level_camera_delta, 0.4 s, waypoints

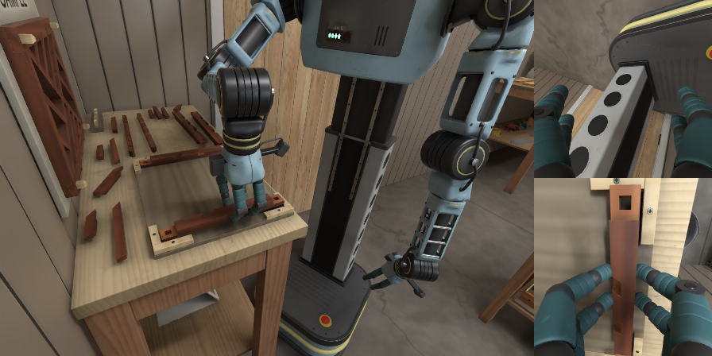R -33 312 400, -2 99 11, 49 11 -86, 21, tips 19 -17 131, 19 20 131, -19 19 131, -19 -18 131. L 440 702 587, 5 80 60, -80 39 -45, 112, tips 19 66 131, 19 -66 131, -19 -66 131, -19 66 131. Base. Camera 1220, 3 52 85, 100 -6 0

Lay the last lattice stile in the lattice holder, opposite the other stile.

R500509497498500504485t500510497i500484494m500484494r500515494 L500500500t500500500r500500500 B500500500
